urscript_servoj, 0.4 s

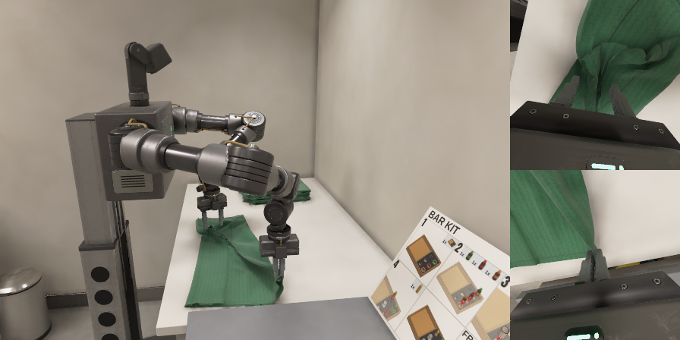R joints 90 42 -114 109 -67 -7 -116, 468 -305 878, 0 0 -100, 100 1 0, 5. L joints 88 0 -126 138 -66 -27 155, 267 116 861, 0 0 -100, 92 38 0, 56. Torso joints 783. Base. Camera 314 -1234 1470, 9 96 -27, 100 -10 -2
servoj([1.5763, 0.7407, -1.9964, 1.8995, -1.1655, -0.1288, -2.0173]) # right
rq_move(244) # right
servoj([1.5343, 0.0066, -2.1934, 2.4110, -1.1558, -0.4766, 2.7053]) # left
rq_move(125) # left
set_torso([0.783])
set_base([0.000, 0.000, 0.0000])

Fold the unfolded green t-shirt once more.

servoj([1.5346, 0.6699, -1.9918, 1.7108, -1.1327, -0.0858, -2.0970]) # right
rq_move(240) # right
set_base([0.000, 0.000, -0.0002])
